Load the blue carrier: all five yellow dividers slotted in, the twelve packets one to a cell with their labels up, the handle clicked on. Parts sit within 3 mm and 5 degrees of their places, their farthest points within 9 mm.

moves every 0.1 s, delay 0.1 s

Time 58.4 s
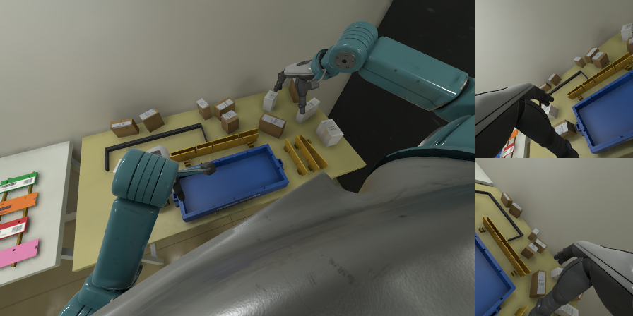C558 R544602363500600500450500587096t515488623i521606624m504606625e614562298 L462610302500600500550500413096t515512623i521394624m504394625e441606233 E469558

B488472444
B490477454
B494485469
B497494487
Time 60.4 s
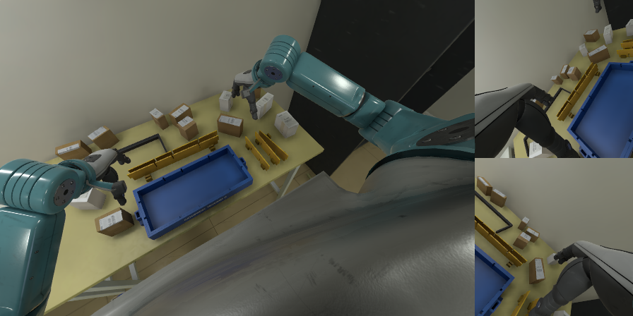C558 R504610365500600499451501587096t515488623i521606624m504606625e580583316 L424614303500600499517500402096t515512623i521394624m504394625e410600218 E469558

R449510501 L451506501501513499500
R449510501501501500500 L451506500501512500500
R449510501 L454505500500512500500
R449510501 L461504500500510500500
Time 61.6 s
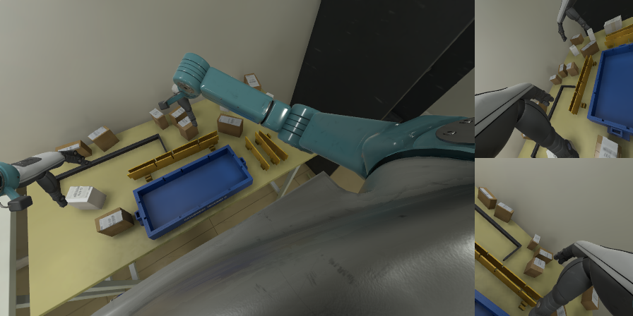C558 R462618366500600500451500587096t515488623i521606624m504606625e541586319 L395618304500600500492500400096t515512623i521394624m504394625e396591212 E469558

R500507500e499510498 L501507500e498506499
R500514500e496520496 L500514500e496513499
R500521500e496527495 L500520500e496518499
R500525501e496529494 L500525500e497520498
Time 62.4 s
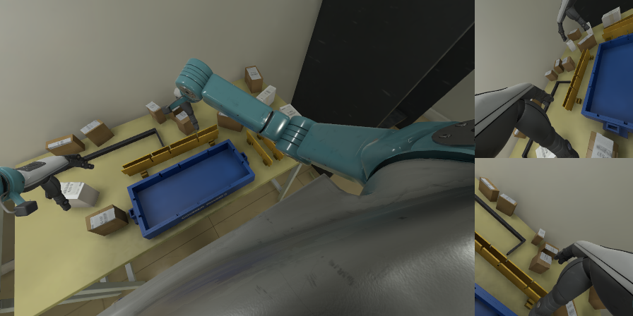C558 R464620364500600500451500587096t515488623i521606624m504606625e540591313 L397620302500600500492500400096t515512623i521394624m504394625e395590209 E469558

R500519500e497523499 L500519500e497519500
R500518500e497523499 L500519500e497519500
R500519500e497524499 L500520500e497519500
R500520500e497525498 L500520500e496519500
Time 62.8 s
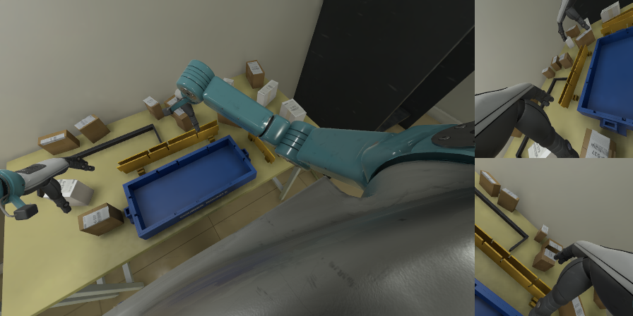C558 R465620363500600500451500587096t515488623i521606624m504606625e539593311 L397620300500600500492500400096t515512623i521394624m504394625e394590207 E469558

R500520500e496525498 L500520500e496519500
R500519500e496525498 L500519500e496519500
R500516500e495524499 L500516500e495518500
R500511500e495521499 L500510500e494514500
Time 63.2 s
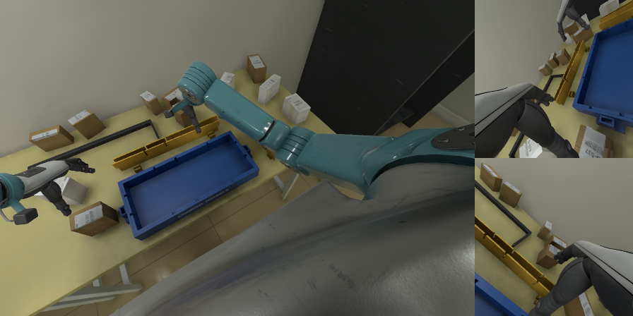C558 R466619361500600500451500587096t515488623i521606624m504606625e539595308 L399619298500600500492500400096t515512623i521394624m504394625e394589205 E469558

Re495512498 Le495506500
hold
hold
hold
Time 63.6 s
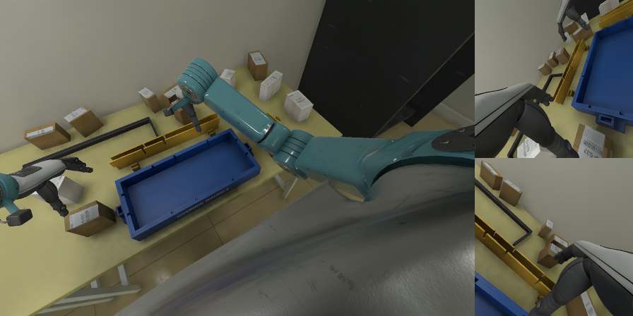C558 R466617360500600500451500587096t515488623i521606624m504606625e538595307 L399617298500600500492500400096t515512623i521394624m504394625e393588205 E469558

hold
R488507500t500502501i500498501m500497500e496495505 L493493493500499500500
R476514500t500508501i500492501m500492500e491489511 L485484486500498500500
R467519501t500511501i500489501m500488500e483486509 L479478481500497500500
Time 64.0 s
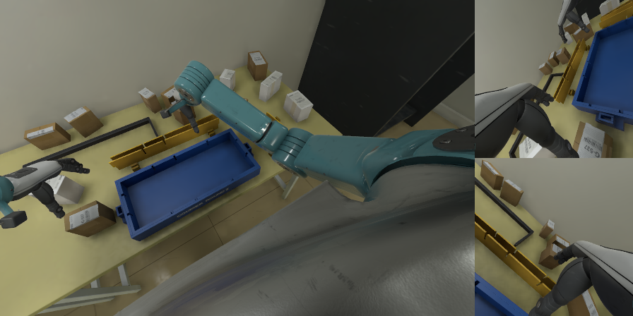C558 R461620360501600500451500587096t515491624i521602625m504603625e536593309 L396614295500600500493500400096t515512623i521394624m504394625e391586202 E469558

R463522502t500512500i500487500m500488500e473488501 L476475478500497500500
R462522502500500501500t500512500i500489500m500488500e467489496 L476474477500497500500
R463521501t500512500i500489500m500488500 L478476478500497500500
R469518501t500514500i500488500m500488500 L481480483500497500500
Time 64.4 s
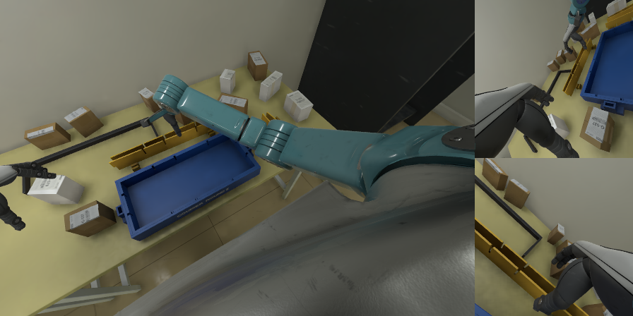C558 R445629361500600500452500588066t515506624i521587626m504588625e523587309 L386603286500600500498500400096t515512623i521394624m504394625e386579194 E469558

R477514500t500513500i500489500m500488500 L486485487500498500500
R487507500t500511500i500488500m500488500e488491500 L492492493
Rt500509500i500488500m500488500
Rt500509500i500487500m500488500
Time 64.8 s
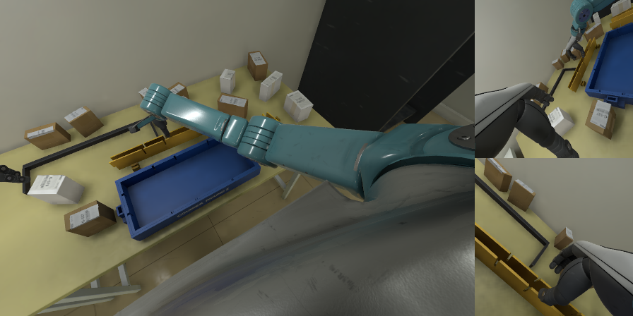C558 R439633362500600500452500587037t515520624i521572626m504572625e517584308 L382599282500600500499500400096t515512623i521394624m504394625e384576191 E469558

Rt500509500i500489500m500488500 L500500500
Rt500510500i500494500m500495500
Rt500500499
Rt501509497i500491497m500496498
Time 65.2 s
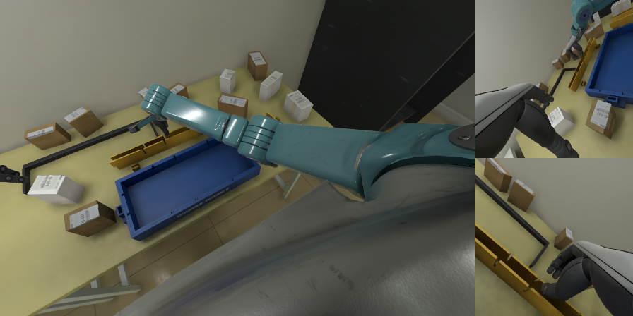C558 R439633362500600500451500587018t515530624i521562626m504563626e517584308 L382599282500600500500500400096t515512623i521394624m504394625e384576191 E469558

Rt500501500i500499500m500498500
Rt500502501
Rt499500501
R501503501t500506498i500495498m500497499
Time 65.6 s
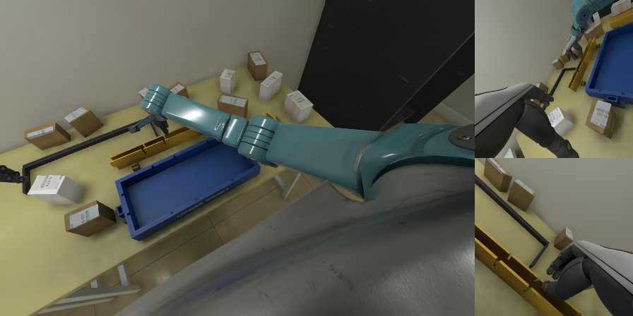C558 R439633362500600500451500587014t515532624i521561626m504561625e517584308 L382599282500600500500500400096t515512623i521394624m504394625e384576191 E469558

R502507504499499500500t500501500i500501500m500499500
R503508504i500501500
R501504502500499500500m500501500
Rm500501500
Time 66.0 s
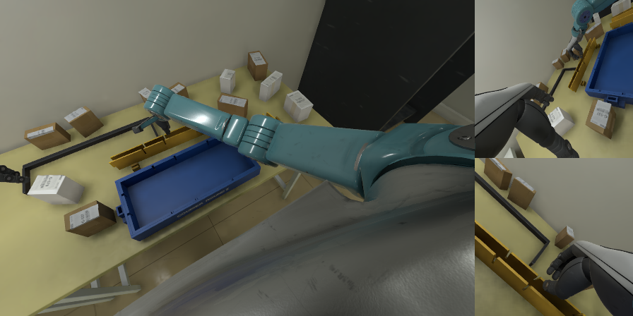C558 R440636363500600499450500587012t515533624i521560625m504560625e517584309 L382599282500600500500500400096t515512623i521394624m504394625e384576191 E469558

R500500500
hold
R500502500
R500506500
R500509500e501499502
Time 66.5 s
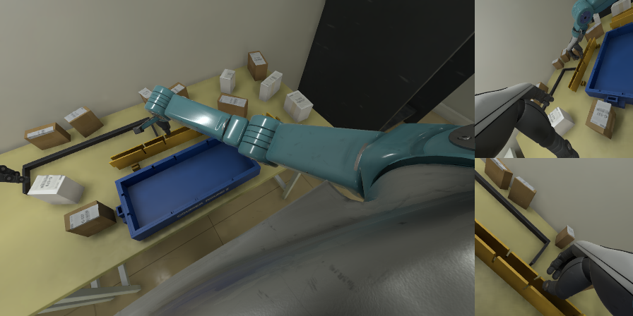C558 R440637363500600499450500587013t515533624i521560625m504561625e517584308 L382599282500600500500500400096t515512623i521394624m504394625e384576191 E469558

R500509500e501498504
R500506500e501498502
R500503500
hold
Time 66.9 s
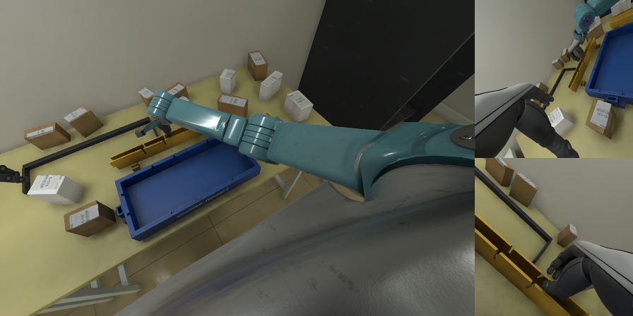C558 R440639363500600500450500587013t515533624i521560625m504561625e517583309 L382599282500600500500500400096t515512623i521394624m504394625e384576191 E469558

hold
hold
Rt500505500i500496500m500495500
hold
Ri500495500m500495500
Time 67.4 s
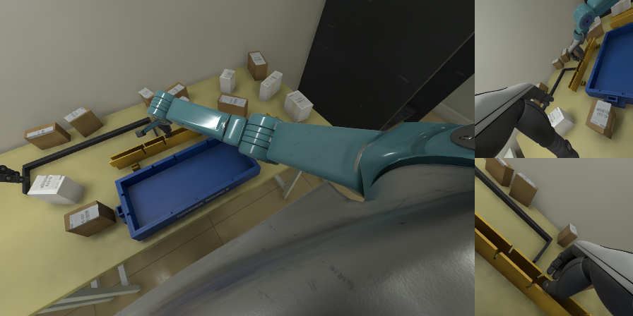C558 R440639363500600500450500587009t515535624i521559625m504558625e517583309 L382599282500600500500500400096t515512623i521394624m504394625e384576191 E469558

Rt500504500i500495500m500495500
Rt500499500i500495500m500495500
Ri500495500m500496500
R500496500t500504499i500499499m500500499
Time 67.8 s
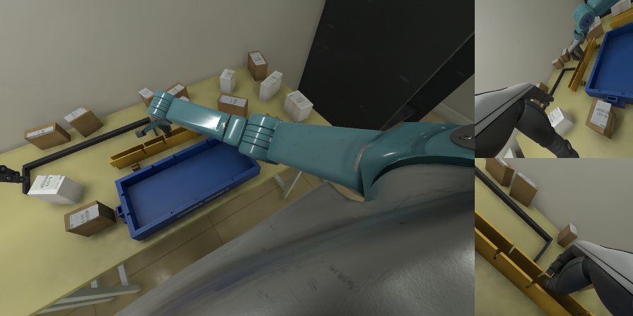C558 R440639363500600500450500587002t515536625i521553626m504553626e517583309 L382599282500600500500500400096t515512623i521394624m504394625e384576191 E469558

R500489500t501510497i500497498m500500499
R500483500t501513496i499496498m500499499
R500481500i499495498m500498499
R500485500t501509497i499494497m500496498
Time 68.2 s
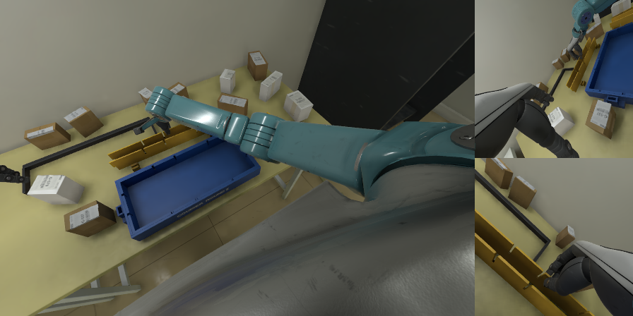C558 R440634363500600500450500587000t515539624i521553625m504554625e519583311 L382599282500600500500500400096t515512623i521394624m504394625e384576191 E469558

Ri500493497
R500498500
hold
hold
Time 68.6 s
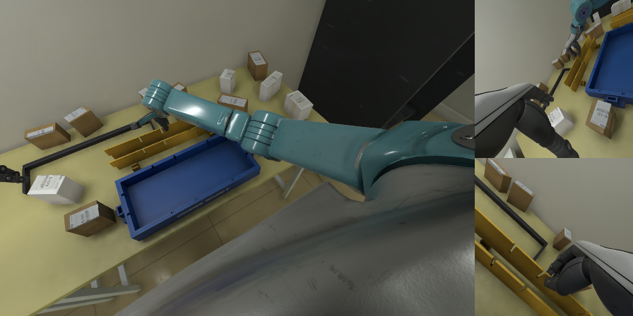C558 R440631363500600500450500587000t515539624i521553625m504553625e519582311 L382599282500600500500500400096t515512623i521394624m504394625e384576191 E469558

Ri499494498
hold
hold
hold
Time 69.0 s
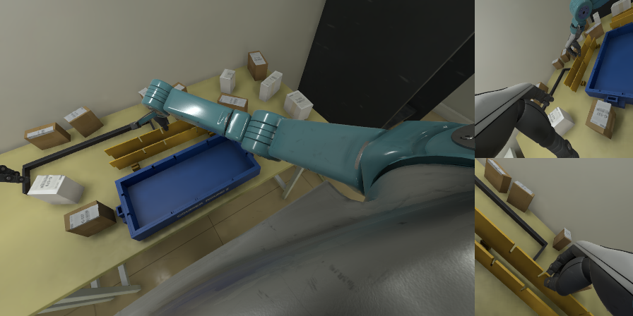C558 R440631363500600500450500587000t515539624i521553625m504553625e519582311 L382599282500600500500500400096t515512623i521394624m504394625e384576191 E469558

hold
hold
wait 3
R500488499
R502476497
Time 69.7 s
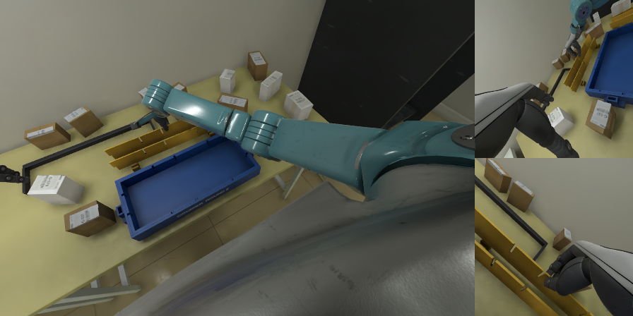C558 R440630362500600499450500587000t515539624i521553625m504553625e519582311 L382599282500600500500500400096t515512623i521394624m504394625e384576191 E469558

R507469489501500500500
R513471478502499501500
R519483468502499501500
R524496463502499501500e530522494
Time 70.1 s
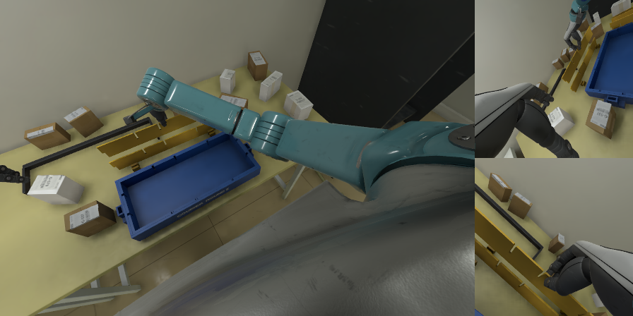C558 R445618354498600502450497586000t515539624i521553625m504553625e527587312 L382599282500600500500500400096t515512623i521394624m504394625e384576191 E469558

R525507460502499501500e531523491
R524512460502500501500e530522487
R523513461501500501500
R521511465501499501500
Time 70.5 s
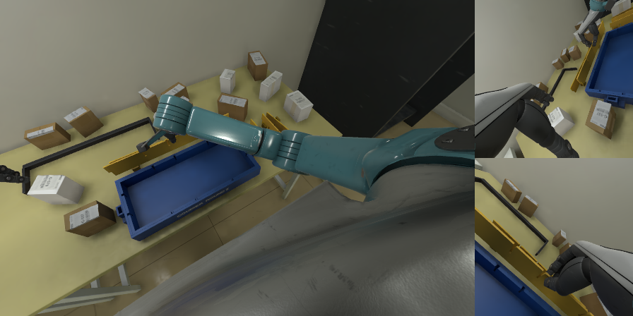C558 R455622337496600505449493586000t515539624i521553625m504553625e539596306 L382599282500600500500500400096t515512623i521394624m504394625e384576191 E469558

R517509473501499501500
R512507481
R506504490500500500500
R501501496
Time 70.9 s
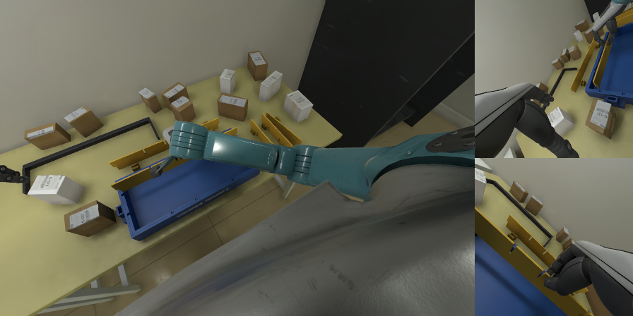C558 R460625328495600507449492585000t515539624i521553625m504553625e546600302 L382599282500600500500500400096t515512623i521394624m504394625e384576191 E469558

hold
hold
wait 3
R501503500501500500500
R501506500
